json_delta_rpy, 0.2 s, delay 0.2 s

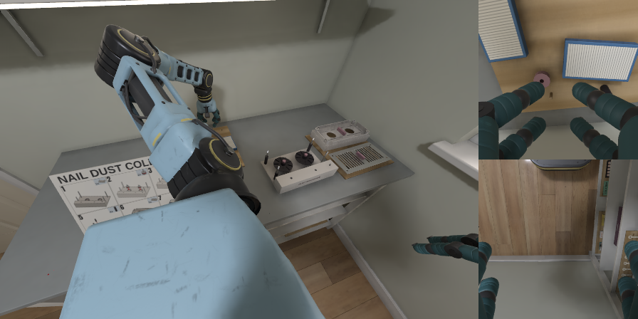R 410 -21 275, 0 0 -100, 0 100 0, 112, tips 19 -66 131, 19 66 131, -19 66 131, -19 -66 131. L 135 735 112, 3 14 -99, -99 13 -1, 23, tips 18 20 131, 19 -20 131, -19 -19 131, -19 19 131. Base. Head 72 49. Camera 76 77 577, 20 63 -75, 95 -30 0

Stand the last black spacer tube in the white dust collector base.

{"left": {"position": {"x": -16.4, "y": 14.8, "z": -9.7}}}
